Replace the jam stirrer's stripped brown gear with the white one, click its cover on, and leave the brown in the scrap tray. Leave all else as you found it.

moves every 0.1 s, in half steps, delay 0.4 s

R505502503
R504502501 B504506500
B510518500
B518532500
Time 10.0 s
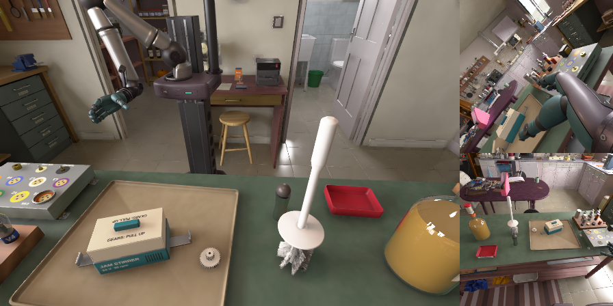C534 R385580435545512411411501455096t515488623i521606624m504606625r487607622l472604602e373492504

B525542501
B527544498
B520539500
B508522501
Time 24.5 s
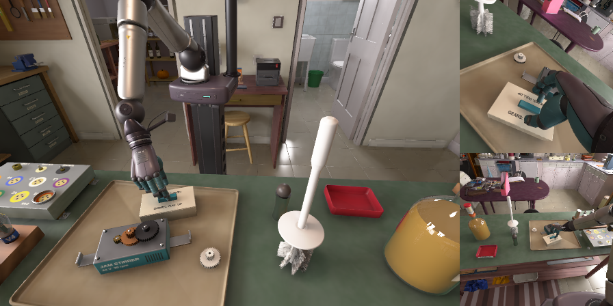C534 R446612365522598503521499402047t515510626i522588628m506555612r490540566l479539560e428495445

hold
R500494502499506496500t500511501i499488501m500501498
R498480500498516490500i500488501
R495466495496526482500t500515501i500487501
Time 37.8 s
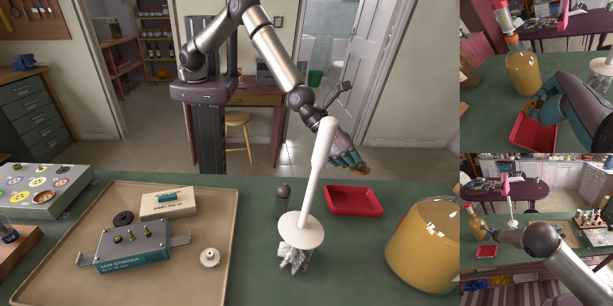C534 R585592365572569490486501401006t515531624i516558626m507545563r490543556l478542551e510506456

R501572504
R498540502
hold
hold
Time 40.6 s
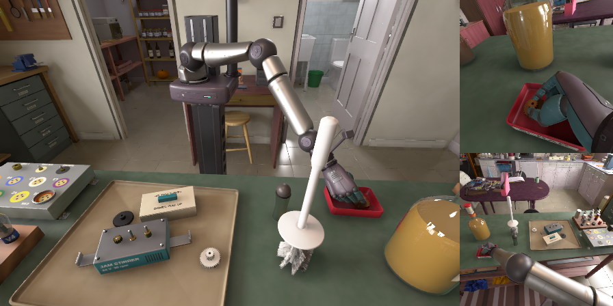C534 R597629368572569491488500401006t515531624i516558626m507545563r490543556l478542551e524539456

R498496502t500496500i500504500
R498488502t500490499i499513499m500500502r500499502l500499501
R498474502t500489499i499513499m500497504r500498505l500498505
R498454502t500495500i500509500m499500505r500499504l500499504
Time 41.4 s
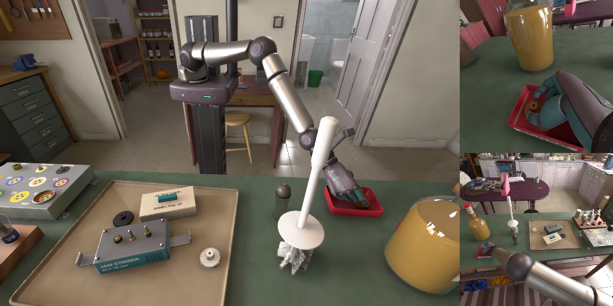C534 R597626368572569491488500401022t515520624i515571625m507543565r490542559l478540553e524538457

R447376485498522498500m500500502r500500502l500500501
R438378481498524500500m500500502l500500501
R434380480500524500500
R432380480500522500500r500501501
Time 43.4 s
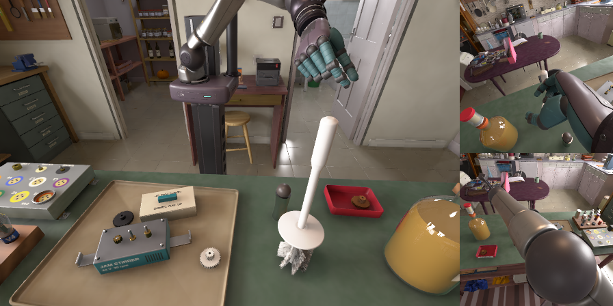C534 R548528350555567451434499425022t515521624i515573625m506543574r490540566l478539560e509486481

R374504456498524500500
R387532464498524500500
R405566470500524500500
R428600479500522498500
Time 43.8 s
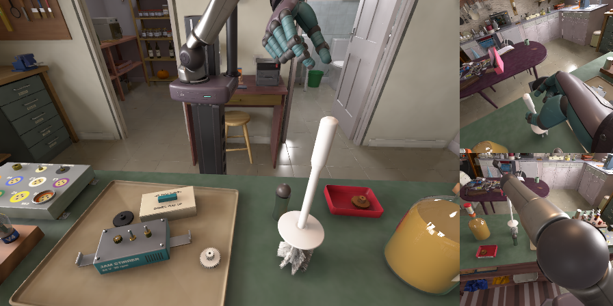C534 R528520342548567443425499434022t515521624i515573625m506543574r490540566l478539560e504483478

R445618484498522498500
R454628488498524498500
R459632491498524500500
R461634490500524500500
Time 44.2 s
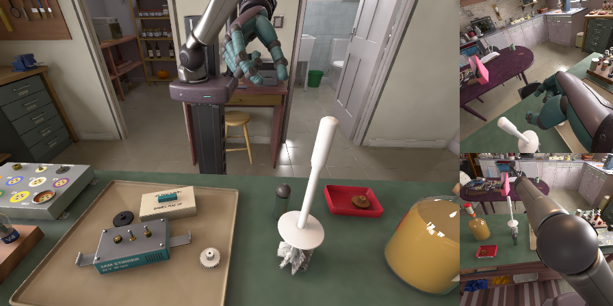C534 R509527335540566437416499445022t515521624i515573625m506543574r490540566l478539560e503485473

R461632490500522500500
R459632491500522498500
R459632491498522498500
R461632490498524498500
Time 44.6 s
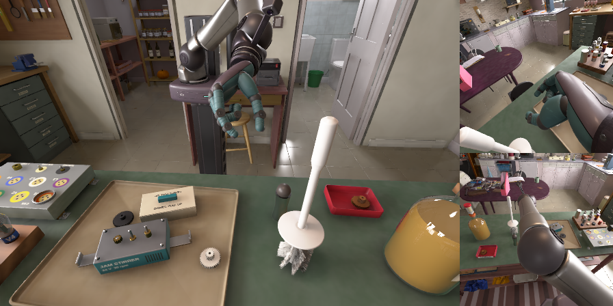C534 R501549332531566431410499457022t515521624i515573625m506543574r490540566l478539560e512496468

R461632488498524500500
R461632488500522500500
R459632489500522500500
R461634490500522498500
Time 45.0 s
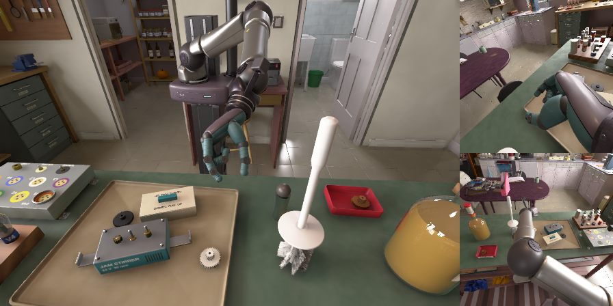C534 R494572330523565428405499470022t515521624i515573625m506543574r490540566l478539560e519513462

R465634489498522498500
R467630491498522498500
R474624493498522500500
R481602496500516500500
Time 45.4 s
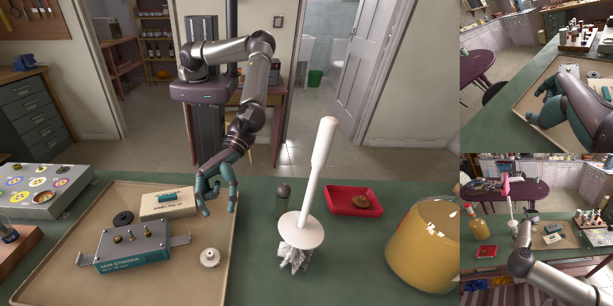C534 R487594327513565425401499483022t515521624i515573625m506543574r490540566l478539560e523533456

R490576500500512500500
R494542501
R498520502
hold
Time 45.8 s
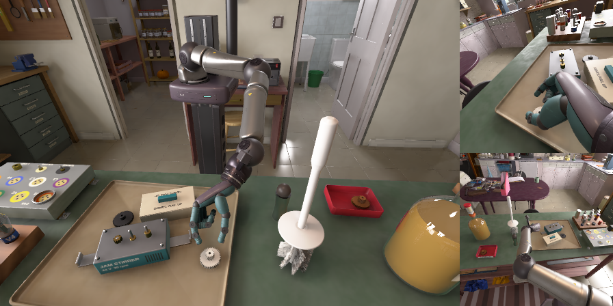C534 R482616325503564423400500496022t515521624i515573625m506543574r490540566l478539560e520554450

hold
hold
R498510502t500505500i500496500
R498520502
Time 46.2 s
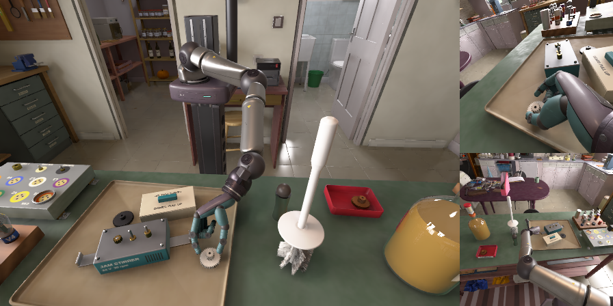C534 R481624325500564423400500500022t515521624i515573625m506543574r490540566l478539560e517563448

R498526502i500496500
R498522502t500504500i500495500
Rt500504500
Ri500495500
Rt499504500i500495500
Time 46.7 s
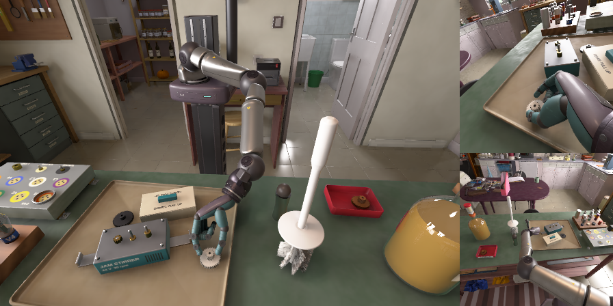C534 R481626325500564423400500500016t516525624i515570625m506543574r490540566l478539560e517564448

Rt499504500i500495500
Ri500495500
Rt500499500
Rt501504499i501495499m500500499
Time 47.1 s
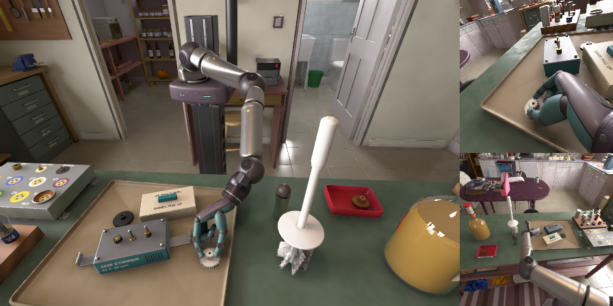C534 R481628325500564423400500500010t516529624i515565625m506544574r490540566l478539560e516566448

Rt501510497i502491497m500500497r500500497l501501498
R498492502t501514496i502489496
R498478502500498500500m500500497r500500497l501501497
R496448501500484498500t501514496i501488496m500500497r500500497
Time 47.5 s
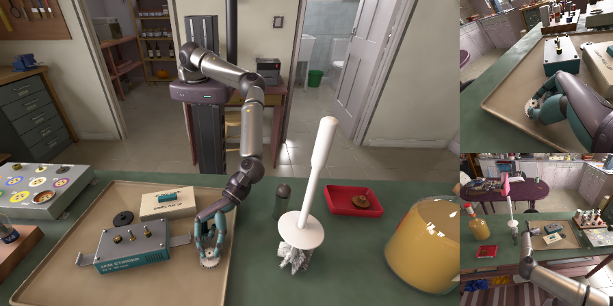C534 R481628325500564423400500500007t515530625i515561626m506544574r490540566l478539560e516566448

R492422502500470498500t502513496m500500497l500500498
R482406504500460500500i502488496m500500497r500500497l500500498
R471402507500454500500
R450412507500452500500m500500497r500501497l500501498
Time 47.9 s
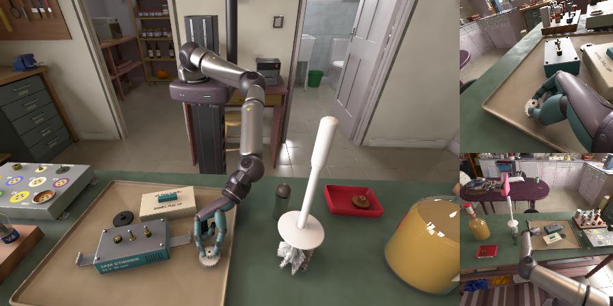C534 R481626325500564423400500499004t515533624i516560625m506544571r490540563l479540557e516565448

R426426510500452500500
R408450512500452500500m500500497r500501497l500501498
R399468514500452500500e345358438
R397482515498450500500m500500497r500501498l500501498
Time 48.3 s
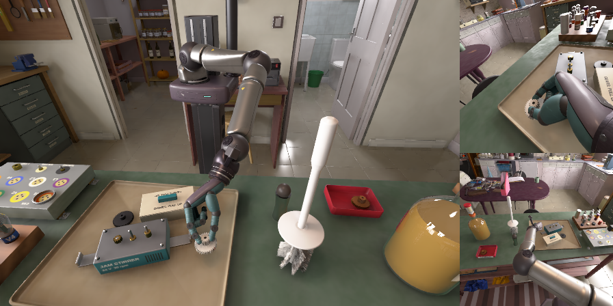C534 R478611325519564426403500476004t515533624i516560625m507544568r490540560l479540555e519548449

R394492513498450498500
R392496514500450498500
R388498513500450498500e313464468
R388502513500450500500e333492476
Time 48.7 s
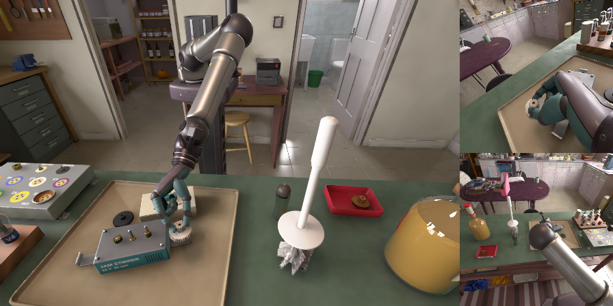C534 R463602327538565434413500450004t515533624i516560625m507544565r490541557l478541552e501520440

R390510514500452500500e356516479
R409520514502460500500
R433526511502472500500
R465522508502484498500
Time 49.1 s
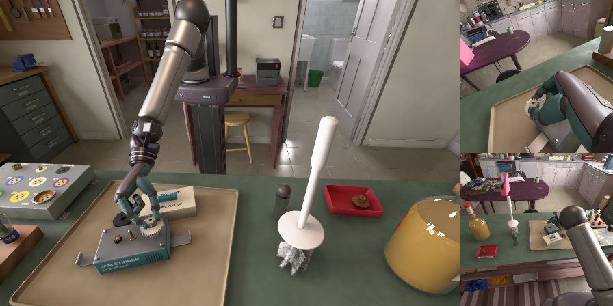C534 R446601329556564447432499427004t515533624i516560625m507544563r490542556l478542551e470510432

R484514503
hold
hold
hold
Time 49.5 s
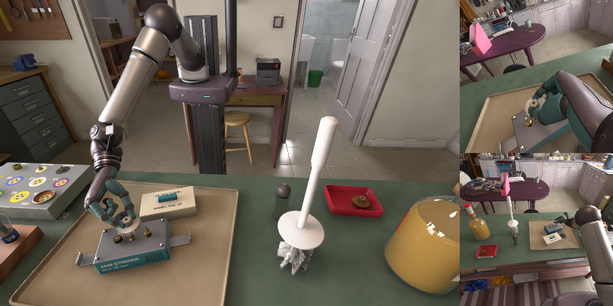C534 R432604331566564462450500413004t515533624i516560625m507544563r490542556l478542551e449514428

Rt503512497m500501500r499501500
R500502502
R502504502498500502500
R502506502
R502510502
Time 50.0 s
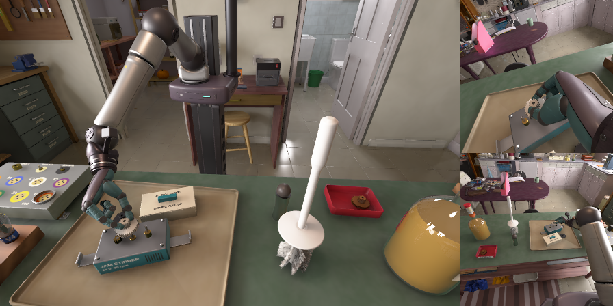C534 R431605331567564463451500413004t515533624i516560625m507544563r490542556l478542551e447516427

R500512502
R500514502
R498512502
R498508502
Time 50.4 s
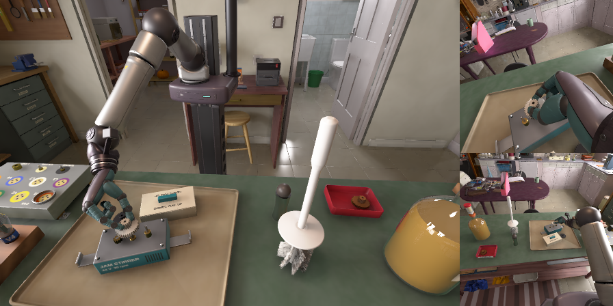C534 R432606331567564462451500413005t516533624i516560625m507545563r490543556l478542551e447516427

hold
hold
hold
R498512502
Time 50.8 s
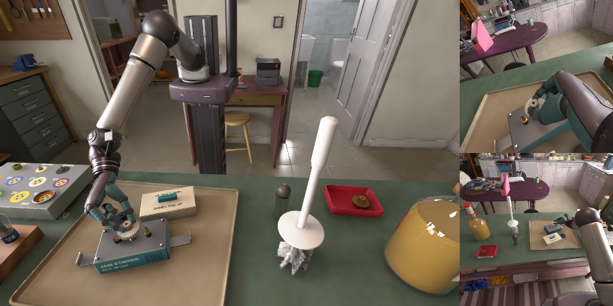C534 R432608331567564462451499413005t516533624i516560625m507545563r490543556l478542551e447517427

R498522502
R498532502
R500532502
R500526502500500500500
R500520502
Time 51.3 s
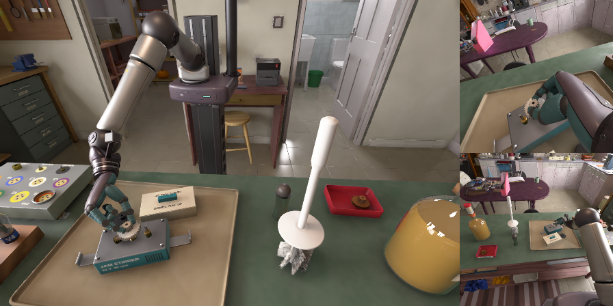C534 R432608331567564462451499413005t516533624i516560625m507545563r490543556l478542551e447518427

R498512502
R498506502
hold
hold
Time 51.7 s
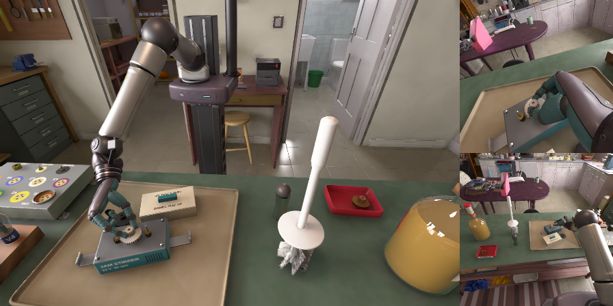C534 R432614331567564463451499413005t516533624i516560625m507545563r490543556l478542551e446522425

Rt500506498i501494498
R500502502t499500500i499500500
Rt500498500i500502500
R500498502t500496500i500504500
R498478502t500490500i500511500m500500502r500499502l500499501
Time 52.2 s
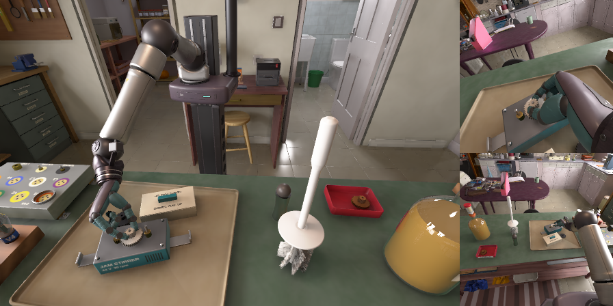C534 R432615331567564463451499413005t517533624i516560625m507545563r490543556l478542551e446523425

R496458509500502500500t499490500i499511500m500500504r500498504l501498505
R474458539500514500500t499493500i499507500m500500506r500499503l500499503e513444520
R449478573500526500500t499498500m500500506r500499506l501499505e512440524
R428506600500536500500m499500506l501499504e507452521
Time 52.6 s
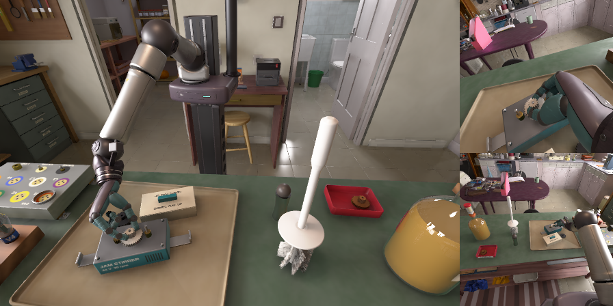C534 R432615331567564463451500413009t516530624i516562625m507545563r490543556l478542551e446523425

R422528608500540498500m499499505r500499505e501470514
R428556600500540498500r500500502l500499502e500500500
R439572585500538500500r500500502e504524489
R460576558500530500500m500500501l500500501
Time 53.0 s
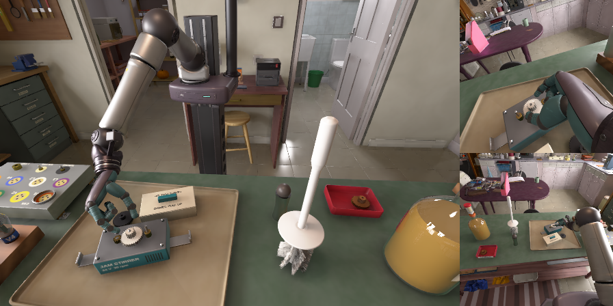C534 R428609336564565458446500416022t515521625i515572625m507545569r490541560l478540555e447515428

R479566533500522500500
R493542514500512500500
hold
hold
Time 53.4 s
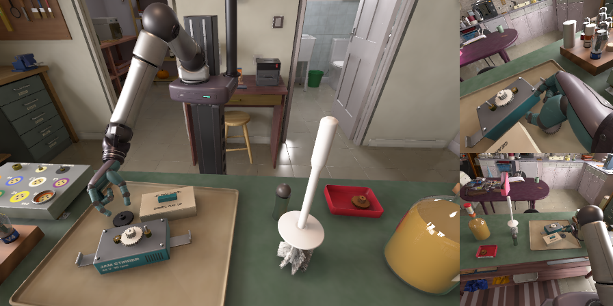C534 R415616352553564444427500431022t515521625i515572625m506544573r490540565l478539559e447514428

hold
hold
hold
R500502500
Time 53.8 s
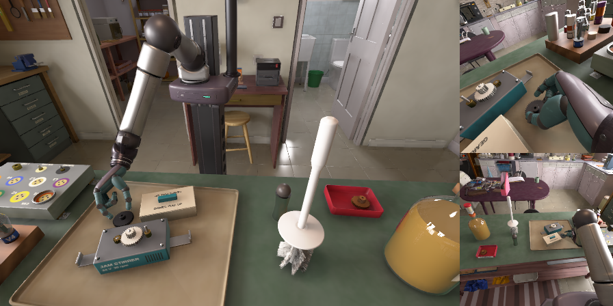C534 R412625356547564439421500439022t515521625i515572625m506543574r490541566l478539560e448520426

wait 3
R500512502t500506500i500495500
R501522504
R501526504i500494500
R498522502t500505500i500494500
Rt500505500i500494500
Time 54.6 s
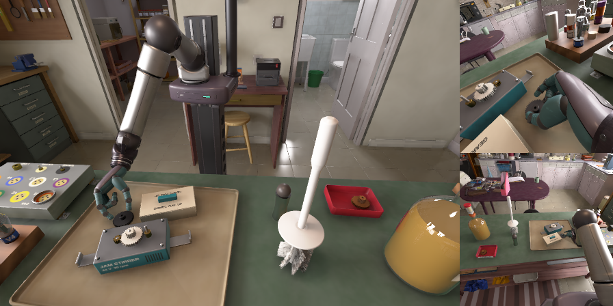C534 R412625356547564440421500439022t515521625i515572625m506543574r490541566l478539560e448520426

Rt500505500i500494500
Rt500504500i501494500
Rt500505500i501494500
Rt499505500
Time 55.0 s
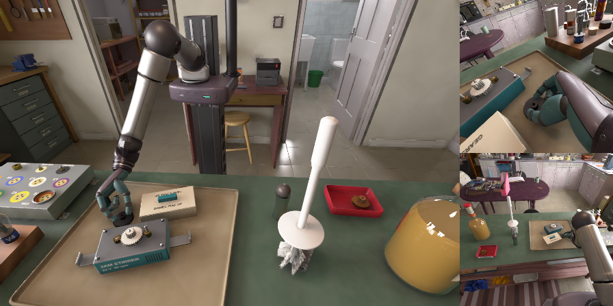C534 R412629356547564440421500439011t515528625i515565626m506544574r490541566l478539560e448523425

R500502502t500505498i500495498
Rt500509496i501490496m500500497r500500498l501500498
Rt501513495i502486494r500500497
R500492502m500500497l501501497
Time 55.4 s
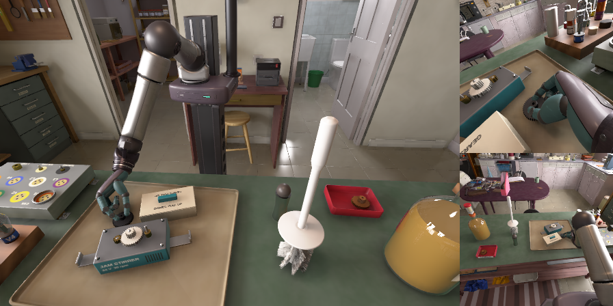C534 R412629356547564439421500439005t515532625i516560626m506544574r490541566l478539560e448523425

R498478502i502488496m500500497r500500497
R498448502500496500500m500500497r500500497l501501497e506450517
R500420500500494500500m500500497e506430527
R508398492500490500500t502513496m500500497r500500497l500500498e506412538
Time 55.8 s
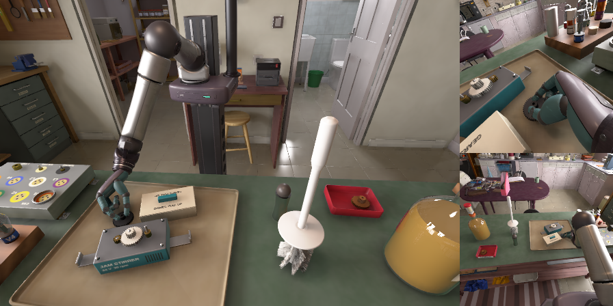C534 R412629356547564440421500439003t515533624i516558625m506544572r490541564l479539558e448523425

R521390483500488500500m500500497l500500498e508406545
R544400466500486500500e517420541
R564420449500486500500m500500497r500501497l500501498
R583450432500486500500
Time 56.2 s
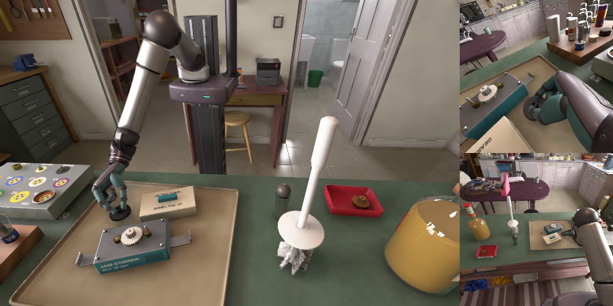C534 R413620356548564441422500437003t515533624i516559625m506544568r490541561l479540555e448517427

R594476424500486500500
R594496424498488500500m500501498r500501499l500501499e533510493
R591508431498488500500e532522487
R568518448e526526486
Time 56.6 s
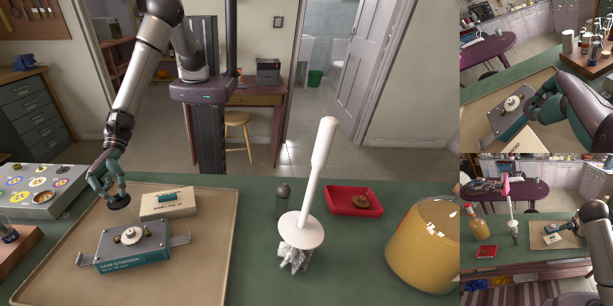C534 R421603350553564445428500431003t515533624i516559625m506544565r490541558l478541553e451504433

R544522468500494498500e514522489
R519520485r500501499
hold
R502504500
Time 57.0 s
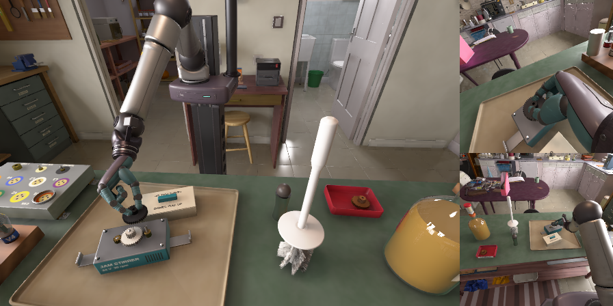C534 R437602337557564449433500426004t515533624i516559625m506545563r490542557l478542551e456505432

hold
hold
hold
hold
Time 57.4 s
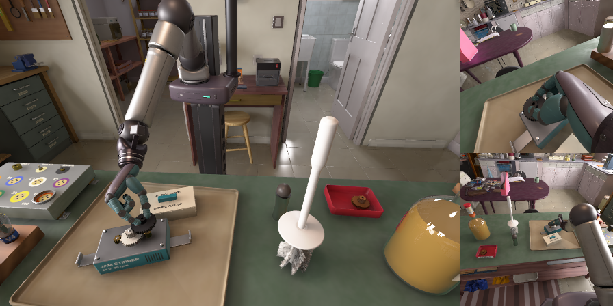C534 R441605333558564450434500425004t515533624i516559625m506545563r490543556l478542551e458509430

hold
R497500505
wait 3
R498502502500500502500
R500506500
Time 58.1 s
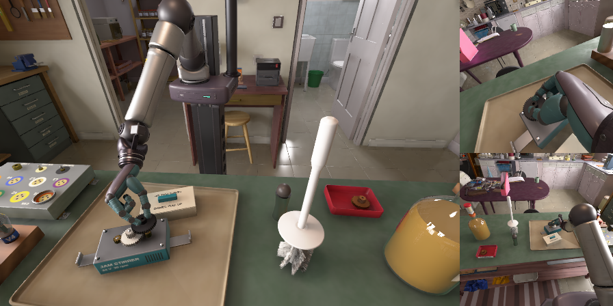C534 R441605333558564450434500425004t515533624i516559625m506545563r490543556l478542551e458509430

R500508500
R500512502
R498514502
R498514502
R498510502
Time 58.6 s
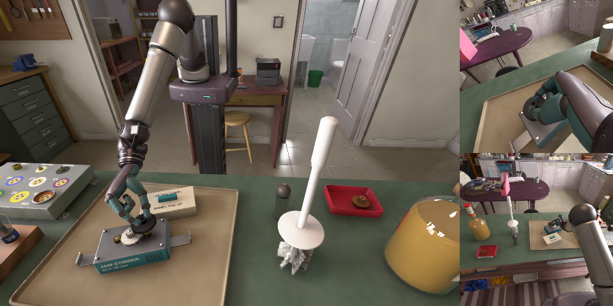C534 R441605333558565450434500425004t515533624i516559625m506545563r490543556l478542551e459509430

hold
hold
hold
R498510502
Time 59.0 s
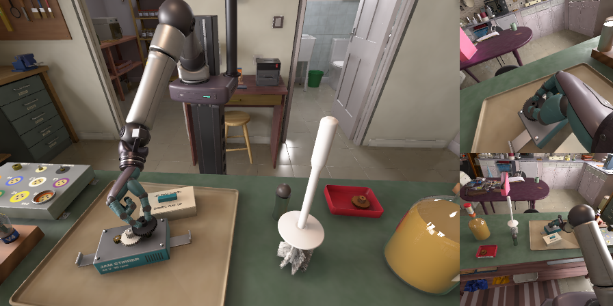C534 R441607333558565450434500424004t515533624i516559625m506545563r490543556l478542551e459511430

R498518502
R498524502
R498522502
R498520502
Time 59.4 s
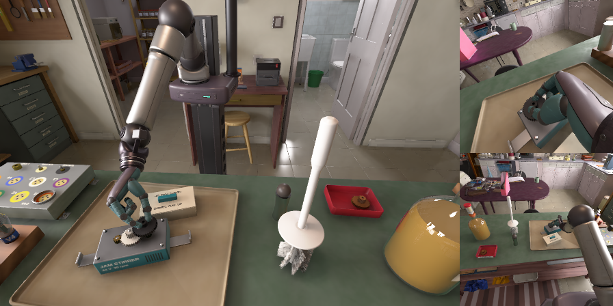C534 R441608333557565450434500425004t515533624i516559625m506545563r490543556l478542551e459511429

R498514502
R498508502
hold
hold
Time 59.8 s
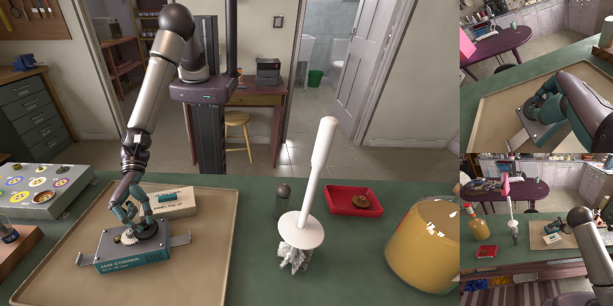C534 R441612333558565450434500425004t515533624i516559625m506545563r490543556l478542551e459514428

Rt501507498i501494498
R498502502t499500500i499500500
Rt500498500i500502500
R498498502t500496500i500504500
R498484502t500490500i500512500m500500502r500499502l500499501
R500468502t499488500i499512500m500498507r500497503l501498505
R500454502t499493500m500499504r500498506l500499503
R498454502m500499508r500499504l501498504e502462520
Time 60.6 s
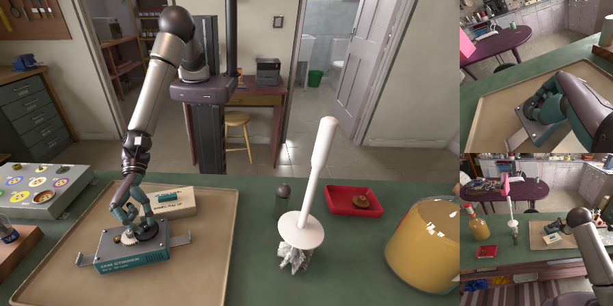C534 R441613333558565450434500425006t516532624i516560626m506545563r490543556l478542551e458515428

R498468502l501498503e503472514
Rm500500502r500501504
Ri500499500m500500502l500500502
R498500502m500500502
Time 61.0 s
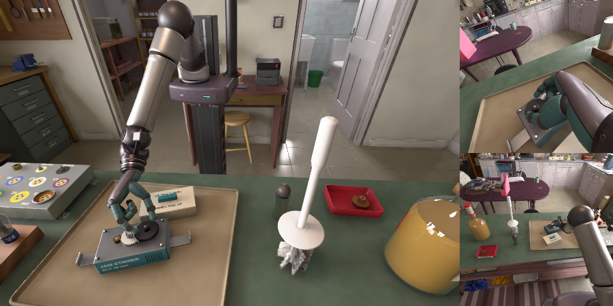C534 R441608333557565450434500425022t515521624i515572625m506544568r490540559l478540555e458511429

Rm500500502r500500502l500500501
Rm500500501l500500501
Rt500499500i500501500m500500501
Rt500492501i501510501m499500509
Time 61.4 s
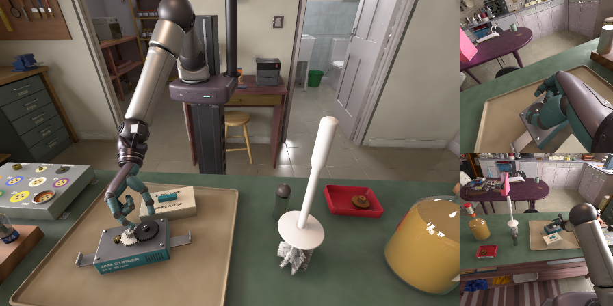C534 R441604333557565450434500425022t515521624i515573625m506544572r490541564l479538558e459509431

Rt500481502i503520502m498513534
Rt500475501i507528500m498541548r500499500
Rt500474497i505520498m499555540
Ri506514497m502546518
Rm502528503
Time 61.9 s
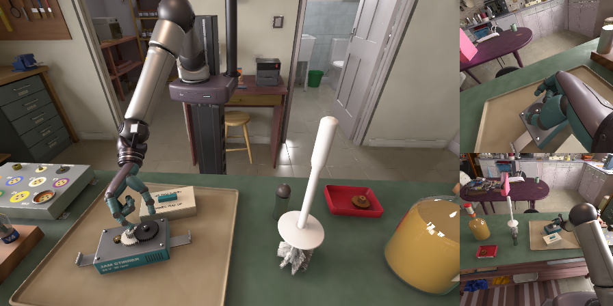C534 R441604333557565450434500425028t515517625i515578626m506543579r490541566l478539559e459508431

Rm502513499
hold
Rm500503500
Rt500506502i500497501m500496500
